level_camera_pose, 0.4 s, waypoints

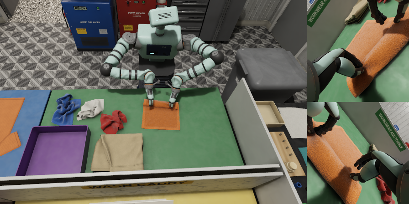R 34 1106 775, -1 99 -16, 11 -16 -98, 22, tips 12 22 104, 18 56 105, 3 56 105. L 185 1123 777, 0 100 1, 21 -1 98, 2, tips 13 -33 103, 17 -47 104, 3 -48 104. Base. Camera 1953, 4 81 58, 100 -5 0
R508776444499599484511484402022t500500500i500500500m500500500 L546781444500600501521499598002t500500500i500500500m500500500 B500500500

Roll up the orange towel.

R509776447499599487510488401025t500499500i500502500m500501500 L546780445501597523521477595015t499508501i500494501m501495501
